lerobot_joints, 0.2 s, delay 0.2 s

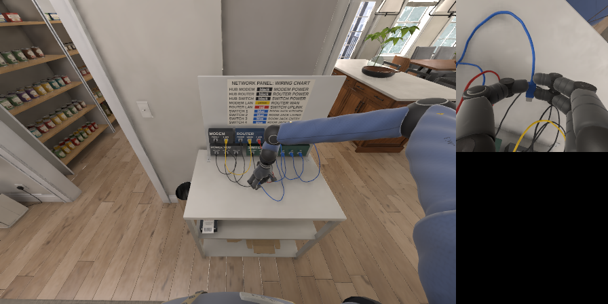R joints 91 40 -112 114 -67 -11 42, 670 -185 83, 6 3 -100, -49 87 0, 7, tips 0 -17 159, 15 11 160, -15 14 160. Torso joints 858. Base. Head 0 42. Camera 141 -7 820, 74 0 -67, 0 -100 0
{"j1.pos": 90.8, "j2.pos": 40.3, "j3.pos": -112.5, "j4.pos": 113.9, "j5.pos": -66.7, "j6.pos": -11.2, "j7.pos": 42.0, "grip.pos": 5, "thumb_x.pos": 0.0, "thumb_y.pos": -17.3, "thumb_z.pos": 158.7, "index_x.pos": 15.2, "index_y.pos": 10.7, "index_z.pos": 159.6, "middle_x.pos": -15.2, "middle_y.pos": 13.9, "middle_z.pos": 160.2, "t1.pos": 858.2, "forward.pos": 0.0, "left.pos": 0.0, "turn_left.pos": 0.0, "pan.pos": 0.0, "tilt.pos": 42.1}

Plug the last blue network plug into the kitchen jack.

{"j1.pos": 92.3, "j2.pos": 42.6, "j3.pos": -111.8, "j4.pos": 116.9, "j5.pos": -68.1, "j6.pos": -10.6, "j7.pos": 43.2, "grip.pos": 0, "thumb_x.pos": 0.0, "thumb_y.pos": -3.6, "thumb_z.pos": 150.6, "index_x.pos": 15.2, "index_y.pos": 1.5, "index_z.pos": 154.7, "middle_x.pos": -15.2, "middle_y.pos": 2.3, "middle_z.pos": 154.4, "t1.pos": 858.3, "forward.pos": 0.0, "left.pos": 0.0, "turn_left.pos": 0.0, "pan.pos": 0.1, "tilt.pos": 42.0}
